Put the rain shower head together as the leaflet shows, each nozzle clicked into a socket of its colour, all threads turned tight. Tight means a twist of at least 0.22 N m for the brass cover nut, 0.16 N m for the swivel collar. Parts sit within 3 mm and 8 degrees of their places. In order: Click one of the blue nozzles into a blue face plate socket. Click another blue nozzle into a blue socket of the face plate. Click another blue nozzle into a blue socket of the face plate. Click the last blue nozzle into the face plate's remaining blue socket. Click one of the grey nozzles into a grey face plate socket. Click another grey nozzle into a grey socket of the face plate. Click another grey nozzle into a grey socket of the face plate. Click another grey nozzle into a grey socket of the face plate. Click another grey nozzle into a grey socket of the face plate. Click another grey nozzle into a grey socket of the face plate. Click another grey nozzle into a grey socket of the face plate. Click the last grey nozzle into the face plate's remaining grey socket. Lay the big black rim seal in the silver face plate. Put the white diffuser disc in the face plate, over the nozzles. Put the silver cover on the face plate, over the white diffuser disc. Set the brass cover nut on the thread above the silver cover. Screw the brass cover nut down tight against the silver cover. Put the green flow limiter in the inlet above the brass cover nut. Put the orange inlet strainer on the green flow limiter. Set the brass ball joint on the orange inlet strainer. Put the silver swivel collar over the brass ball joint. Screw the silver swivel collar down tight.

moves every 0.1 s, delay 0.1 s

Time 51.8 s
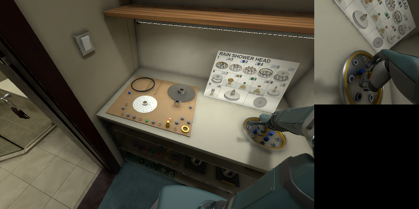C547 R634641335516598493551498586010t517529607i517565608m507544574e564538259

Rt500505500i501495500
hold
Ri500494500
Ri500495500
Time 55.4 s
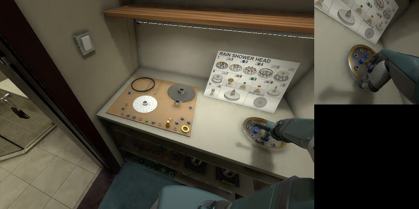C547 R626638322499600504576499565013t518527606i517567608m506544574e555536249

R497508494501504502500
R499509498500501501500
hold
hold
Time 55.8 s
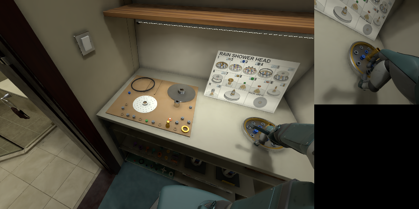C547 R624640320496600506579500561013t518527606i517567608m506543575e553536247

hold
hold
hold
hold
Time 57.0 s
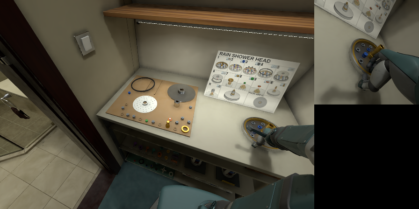C547 R624646320496600506579500561013t518527606i517567608m506543575e556537250

R500503500
hold
hold
Rt500505500i501495500
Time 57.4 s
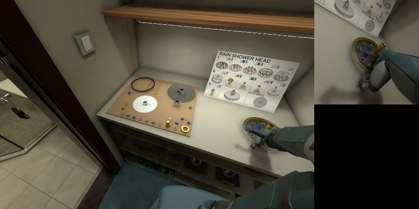C547 R624647320496600506579500561013t518527606i517567608m506543575e557537251

hold
Ri501495500
Ri500495500
Rt500501500i500495500
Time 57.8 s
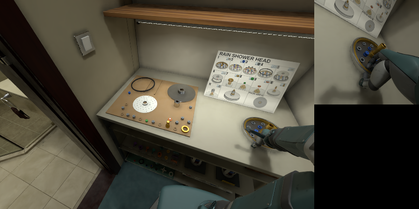C547 R624647320496600506579500561006t518532606i518562608m506543575e557537251

Rt500502500i500495500
Rt500503500i501494500
Rt500501499i500497498
Rt501507495i502492494m500500497
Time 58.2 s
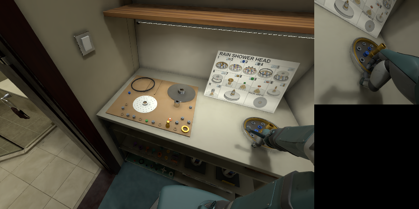C547 R624647320496600506579500561003t517533607i518558609m506543574e557537251

Rt502513492i503487490
Rt502514492i503486490m500500497
Rt501515493i503484491m500500497
R500499499i503484490m500500497
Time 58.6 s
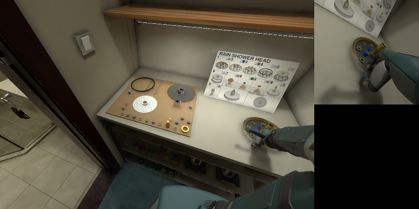C547 R624647320496600506579500561002t518534606i519558608m506543571e557537251

R501499498499499499500m500500497
R503500495497497498500m500500497
R506500493496496497500
R508500491495495497500m500500497
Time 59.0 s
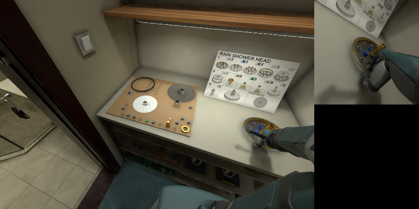C547 R625647318498600503577500563002t518534606i519558609m506543567e557537251

R508500490495494496500
R509500491495494496500t502515492m500500497
R509500491496494496500
R510500491496495495500
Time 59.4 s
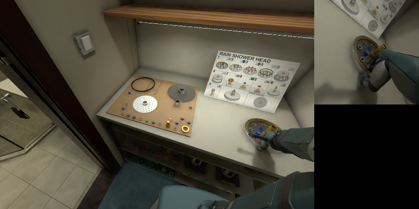C547 R628647315504600496571500570002t519534606i519557609m506544564e558537251

R511500491496495495500m500501499
R510500492495495496500
R508500493496495497500
R507500494497497497500
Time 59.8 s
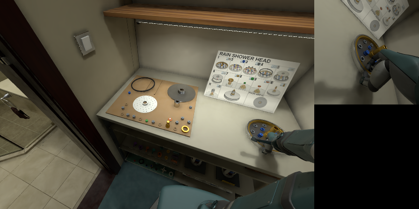C547 R632647312511599491565500576002t519534606i519558609m506544563e558537250

hold
hold
hold
hold
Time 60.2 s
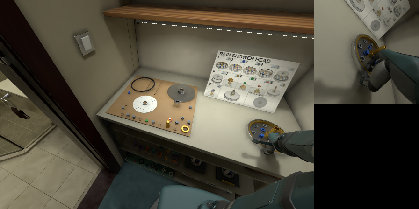C547 R633647311513599490564500577002t518534606i519558609m506544563e558537251

Rt500508496i501491495
Rt501500500i500499500
Rt500498500i500502500
Rt500496500i500504500
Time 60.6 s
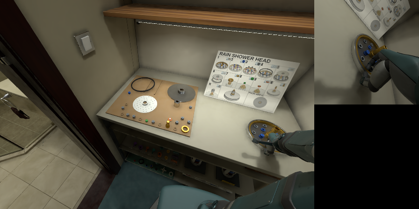C547 R633647311513599490564500577003t518533607i518558609m506544563e558537251

Rt499491501i499510499m500499503
Rt499491501m500500506
Rt499497499i499505499m500498507
Rt500501499m500500506
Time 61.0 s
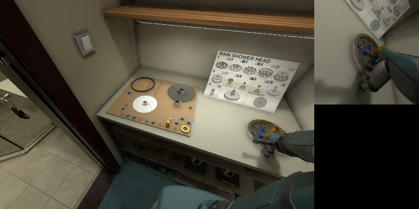C547 R633647311513599490564500577016t518524607i518567608m506544567e558537251

R500496500t500503499m500500505
R500489500500501500500m500501504
R500483499502503502500
R500480499503507504500
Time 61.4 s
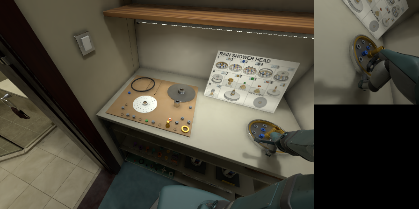C547 R633644311512599490565500576014t517527606i517567608m506544573e557537250

R501482500504508504500
R501488500503507503500
R500493500502504502500
hold
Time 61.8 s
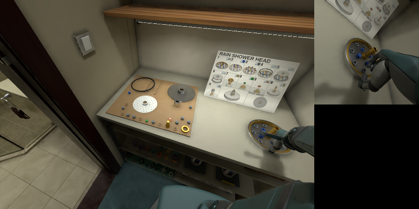C547 R633637311506600494573500569014t517527606i517567608m506544574e553536246

hold
R501500500
hold
hold
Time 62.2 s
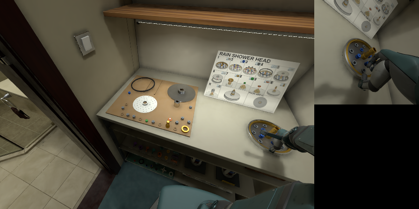C547 R633637311506600494573500569014t517527606i517567608m506544574e553536246

hold
hold
hold
hold
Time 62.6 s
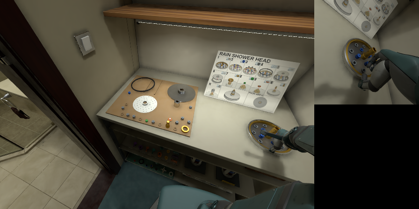C547 R633637311506600494573500569014t517527606i517567608m506544574e553536246

R497494501
R492488504500498500500
R479490512500494500500
R466496521500490500500
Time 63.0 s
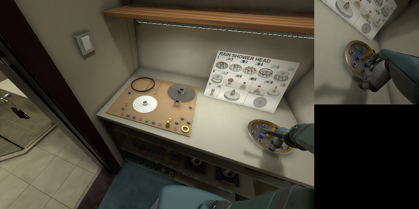C547 R631634312506600495571499570014t517527606i517567608m506544574e551536245

R458500526500488501500
R454501528500487501500
R452500529501486501500
R451500529501485501500
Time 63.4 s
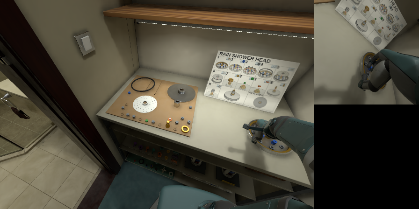C547 R613633322507600496557500582014t517527606i517567608m506544574e547536241

R451501529501485501500
R451501530501485501500
R451500530500485501500
R451500529500486502500
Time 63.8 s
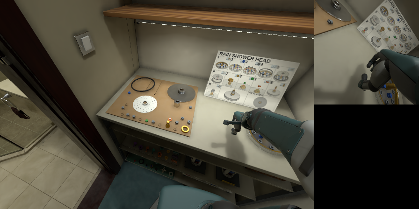C547 R591633336507600498535499594014t517527606i517567608m506544574e548536240

R450501529501486502500
R450501529501486501500
R449500529501486501500
R449500528500487501500
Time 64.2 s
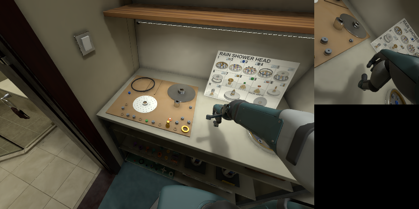C547 R572634347506600500515499599014t517527606i517567608m506544574e551536244

R450500528500488502500
R450501529501488501500
R449501528501488501500
R450500527500489501500
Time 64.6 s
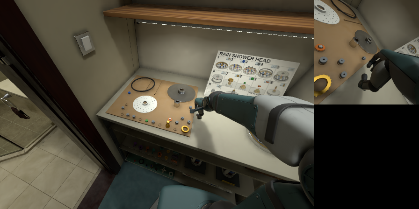C547 R554634358505600501499499600014t517527606i517567608m506544574e551536251

R450500527500490501500
R450501528501490501500
R450501528501491501500
R451501527500492502500
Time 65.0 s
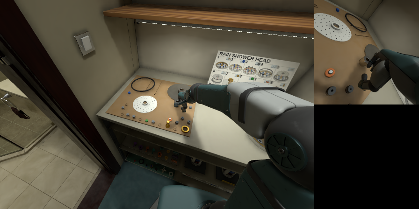C547 R534634369504600501484499599014t517527606i517567608m506544574e549538263

R451500527500492501500
R451500527501492501500
R451501527501493501500
R452501526500494501500
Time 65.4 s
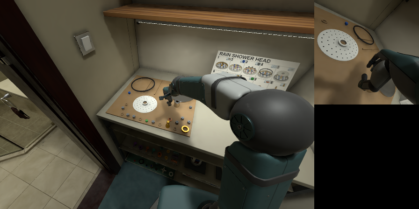C547 R512634383503600501471499596014t517527606i517567608m506544574e542543278

R452500527500494501500
R452500527501494501500
R453501526501495501500
R453501526501495501500
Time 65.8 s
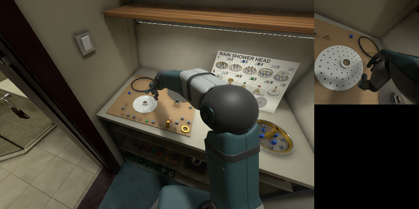C547 R492634394502600501463500593014t517527606i517567608m506544574e534551290

R453500526501495501500
R453500526500496501500
R454501526500496501500
R454501526501496501500
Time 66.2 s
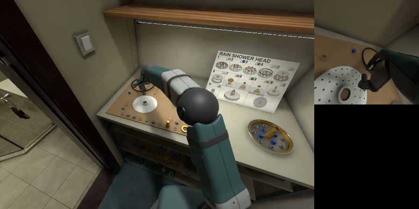C547 R474634404501600501457500590014t517527606i517567608m506544574e527560299

R459500524501497501500
R465500520501498501500
R476503514501499501500
R486505507501499501500
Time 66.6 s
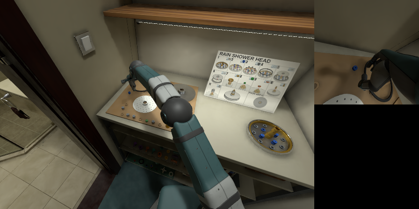C547 R457635414500600501453499588014t517527606i517567608m506544574e516581312

R494503503
hold
R500499500
hold
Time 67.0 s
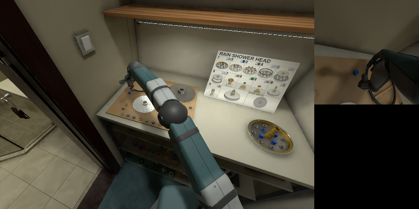C547 R455636415499600501453498588014t517527606i517567608m506544574e515584312

hold
hold
hold
hold
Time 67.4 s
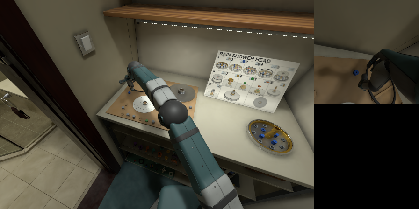C547 R455636415499600502453498588014t517527606i517567608m506544574e515583312

hold
R497505499
R494511497500499500500
R492517497
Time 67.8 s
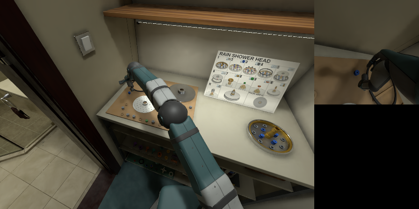C547 R454637415499600502452498588014t517527606i517567608m506544574e515584312

R493520497500499500500
R496518498
R499514499
R500507499
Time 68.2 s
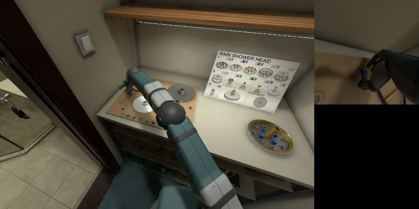C547 R452645414499600501451498587014t517527606i517567608m506544574e513585312

hold
hold
hold
Rt500504500i500495500
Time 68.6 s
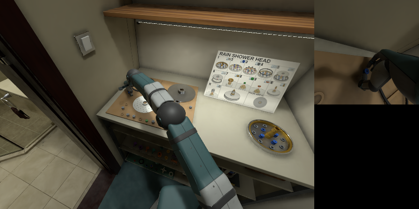C547 R452646413499600501451498587014t517527606i517567608m506544574e513585312

hold
Ri500495500
Rt500502500i501495500
Rt500502500i501495500
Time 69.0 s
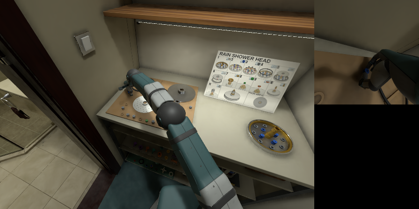C547 R452646413499600501451498587008t517531606i518562608m506544574e513585312

Rt500502500i501495500
Rt500499499i500499499
Rt500501498i500498498m500500498
Rt501502498m500500497
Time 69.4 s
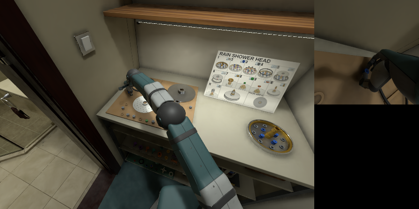C547 R452646413499600501451498587006t517531606i518559608m506544574e513585312

Rt501504499i500497499m500500497
Rm500500497
Rt500502500m500500497
Rt500501500i500498499m500500497
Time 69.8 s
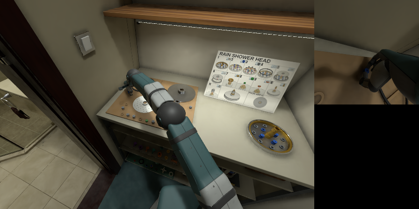C547 R452646413499600501451498587004t518532606i518560608m506544570e513585312

R500499500
R500494500t500500499
R501488500
R506487498
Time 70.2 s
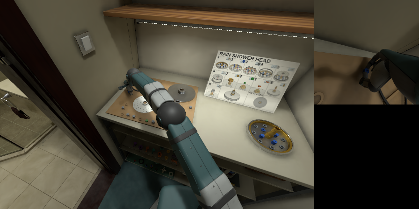C547 R452644413499600501451498587005t518532606i518560608m506544568e513585312

R514489495500501500500
R527490490500503500500
R539490485500504500500
R547490482500505500500
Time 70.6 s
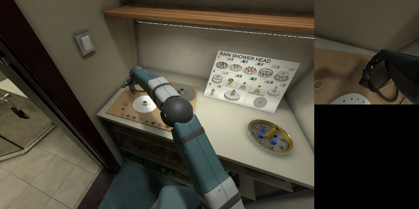C547 R461640410499600502454498589005t518532606i518560608m506544568e517577309

R549490481499506500500
R550491481499506500500
R550491481500506499500t500502500i501497499
R550492482500506499500i501496499m500500499
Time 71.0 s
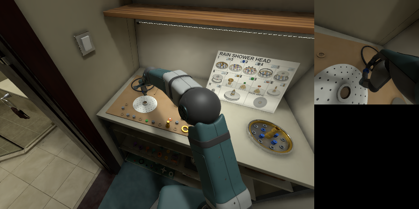C547 R481636402499600502462498592005t518532606i518560608m506544568e528560299

R551494482499507499500t500503499
R551495482499508500500i500496498m500500498
R551496481499508500500t500503498
R551497481499508499500m500501498
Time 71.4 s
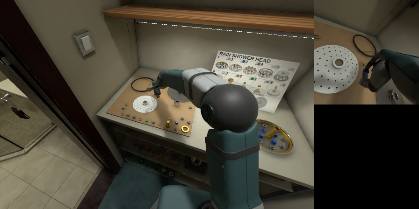C547 R505633393499600502474498596004t518532606i518559608m507544566e539548286

R551498482499508499500
R552499482500509499500
R552500481500509500500
R552501481500509500500
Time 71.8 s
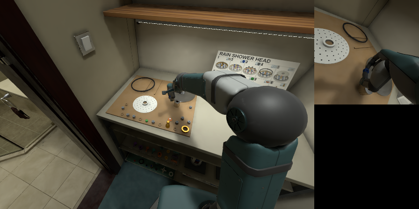C547 R524632386499600502484498599005t518533606i518559608m507545565e545543279

R552502482499510499500
R552502482499510500500
R552502481500511500500
R553502481500511499500
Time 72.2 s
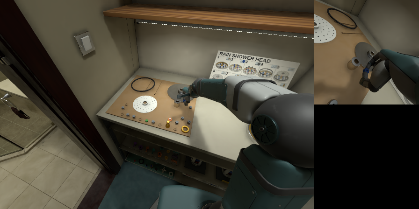C547 R545633377499600502500498600005t518533606i518559608m507545565e550540271

R553502481500511499500
R553502481499511499500
R553502481499512500500
R553502481500512500500
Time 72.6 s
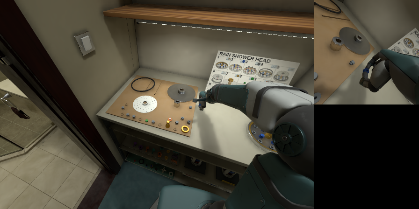C547 R567634369500600502516498599005t518533606i518559608m507545565e554538264

R553502480500512499500
R553501480500512499500
R554501480500513500500
R554502480500513500500
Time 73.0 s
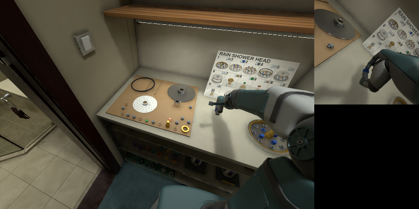C547 R588635361500600502534498594005t518533606i518559608m507545565e556538260

R554502480500512499500
R553502480499512499500
R553502480499512500500
R554502479500513500500
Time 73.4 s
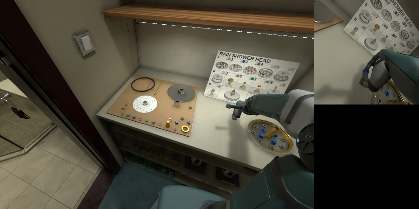C547 R610636353501600502551498586005t518533606i518559608m507545565e559538260

R554502479500512499500
R553502479500511499500
R552502480500511499500
R548502481500510500500
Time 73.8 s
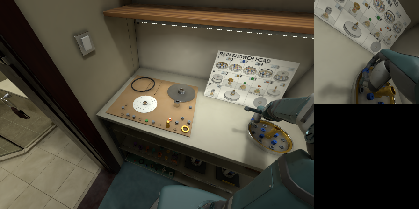C547 R632637345501600502566498575005t518533606i518559608m507545565e565539262

R541502484500508500500
R528506489500505499500
R515509494500503499500
R506506497t500502499i501496499
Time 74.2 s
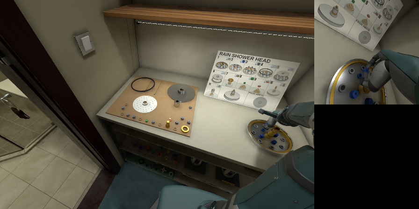C547 R646639339501600502573498568005t518533606i518559608m507545565e571541264

Rt500501499i501497499m500499501
Rm500499502
hold
Rm500500502
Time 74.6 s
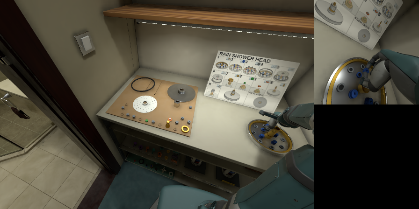C547 R647640339502600502574498568004t518533606i519560608m507544566e572541265

hold
hold
hold
hold
